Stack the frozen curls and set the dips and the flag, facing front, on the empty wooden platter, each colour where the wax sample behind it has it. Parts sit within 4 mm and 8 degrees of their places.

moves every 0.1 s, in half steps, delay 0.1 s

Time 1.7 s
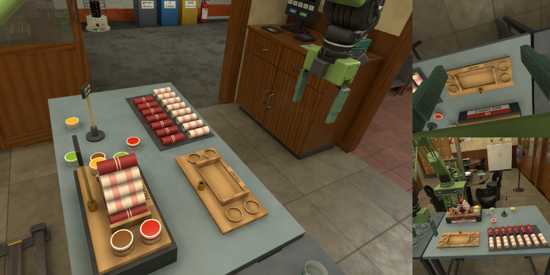C537 R575582399500600500549500413104e500459334

hold
B500501504
B500502515
B500504530
B500506544
B500508555
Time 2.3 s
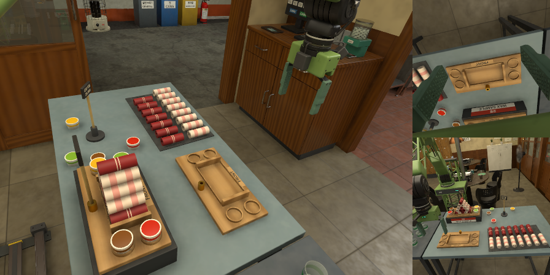C537 R564582411500600500554500416104e495459340

B501509564
B502510570
B502511572
B502510570
B502509566
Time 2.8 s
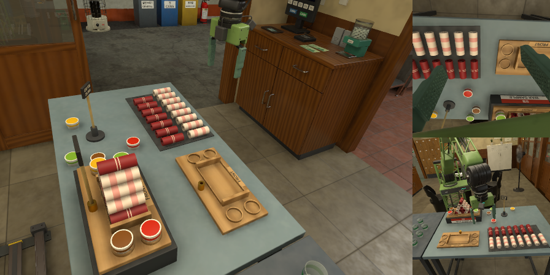C537 R513582456500600500574500432104e465460368

B503508558
B503506548
B502504536
B501502521
hold
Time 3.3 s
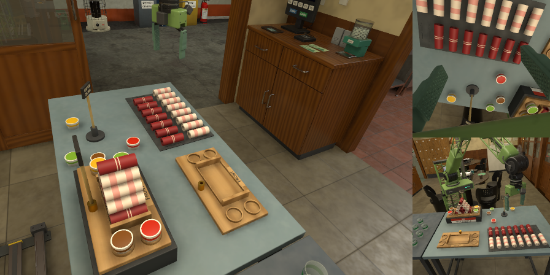C537 R469582480500600500585500447104e436460386

hold
hold
hold
R502508490
R507518477500496500489
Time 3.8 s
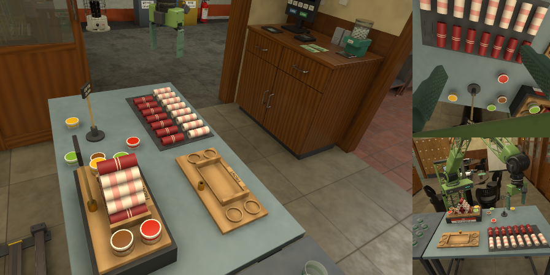C537 R469582480500600500585500448104e435459387

R510532461500486500500
R511546450500476500500
R512548449500470500500
R512542454500466500500
R510538461500466500500
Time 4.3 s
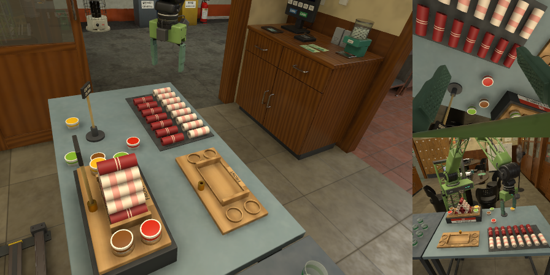C537 R472594467500600500595500469093e438458384

R509538464500466500500
R508536465500464500500
R506534467500464500500
R508536468497466500500
R509538467497466500500
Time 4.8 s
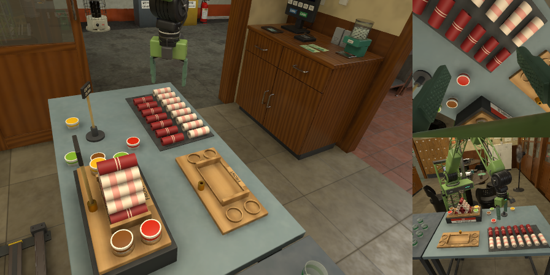C537 R474603458500600500600500499093e441458383

R509538467500466500500
R508538465500466500500
R509542464500464500500
R510546461500464500500
R510554456500466500500
